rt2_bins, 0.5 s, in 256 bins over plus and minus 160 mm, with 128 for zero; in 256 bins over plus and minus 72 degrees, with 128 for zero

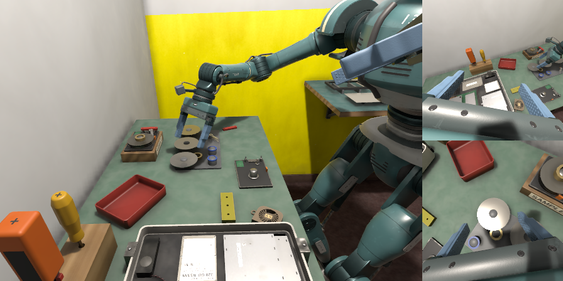R 587 -156 85, 42 28 -86, 54 -84 0, 97. L 432 268 381, 81 -36 -46, -54 -78 -33, 110. Base. Camera 657 532 461, -17 -86 -49, -98 22 -3

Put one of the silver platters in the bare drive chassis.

0 146 139 107 128 128 127 30 128 128 128 128 128 128 0 128 128 128
